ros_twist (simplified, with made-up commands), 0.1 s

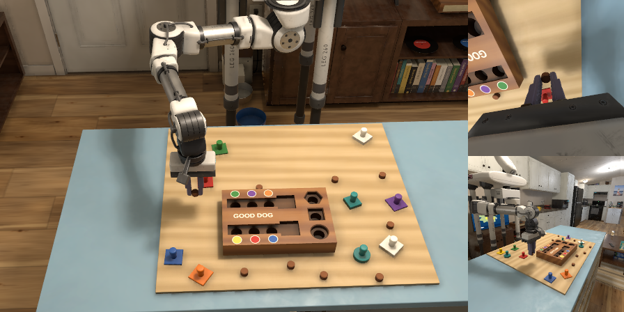R 698 -268 82, 0 -1 -100, 0 -100 1, 18. Base. Camera 1589 -194 1093, -71 2 -71, 3 100 0

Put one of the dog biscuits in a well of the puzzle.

twist: {linear: {x: 0.172, y: 0.164, z: 0.012}, angular: {x: 0.00, y: 0.00, z: 0.00}}
gripper: {position: 0.014}
cmd_vel: {linear: {x: 0.000, y: 0.000}, angular: {z: 0.00}}
